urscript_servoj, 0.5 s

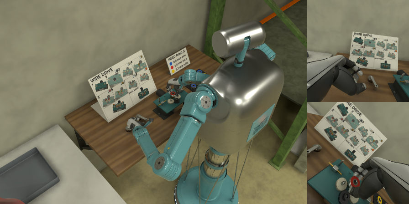R joints 22 4 -52 106 -11 -92 50, 403 -1 136, 0 0 -100, 100 2 0, 30, tips 15 24 124, 24 68 125, 6 68 125. L joints -40 59 7 119 58 -13 52, 350 315 157, 26 -70 -67, -94 -35 0, 22, tips 15 -29 125, 24 -66 126, 6 -65 126. Torso joints 468. Base. Camera -483 970 1461, 50 -46 -73, -67 -74 0
servoj([0.3808, 0.0666, -0.9064, 1.8549, -0.1844, -1.6053, 0.8718]) # right
rq_move(176) # right
set_thumb([0.015, 0.024, 0.124]) # right
set_index([0.024, 0.068, 0.125]) # right
set_middle([0.006, 0.068, 0.125]) # right
servoj([-0.6928, 1.0279, 0.1217, 2.0691, 1.0140, -0.2342, 0.9025]) # left
rq_move(197) # left
set_thumb([0.015, -0.029, 0.125]) # left
set_index([0.024, -0.066, 0.126]) # left
set_middle([0.006, -0.065, 0.126]) # left
set_torso([0.468])
set_base([0.000, 0.000, 0.0000])

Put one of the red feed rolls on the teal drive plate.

servoj([0.3764, 0.0124, -0.9325, 1.7847, -0.2335, -1.5912, 0.9145]) # right
rq_move(216) # right
set_thumb([0.016, 0.035, 0.122]) # right
set_index([0.023, 0.062, 0.124]) # right
set_middle([0.006, 0.063, 0.123]) # right
servoj([-0.6930, 1.0292, 0.1214, 2.0688, 1.0150, -0.2334, 0.9026]) # left
rq_move(196) # left
set_thumb([0.015, -0.029, 0.124]) # left
set_base([0.000, 0.000, -0.0003])
